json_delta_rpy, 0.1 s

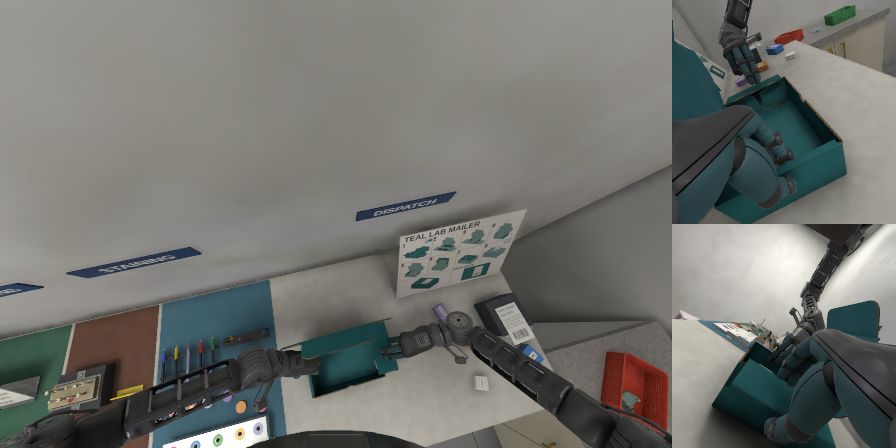R 151 -172 75, -15 59 -79, -19 77 61, 48, tips 15 15 124, 23 78 125, 6 78 125, -10 40 66. L 96 80 57, -21 -10 -97, -22 97 -5, 3, tips 15 -34 123, 24 -52 125, 6 -51 124, -10 -43 55. Base. Head 0 66. Camera 220 0 905, 41 0 -91, 0 -100 0

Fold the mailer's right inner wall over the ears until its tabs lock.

{"right": {"position": {"x": -2.2, "y": 7.3, "z": 0.9}, "rotation": {"roll": -0.4, "pitch": 0.0, "yaw": 0.0}}, "left": {"grip": 0.00}}
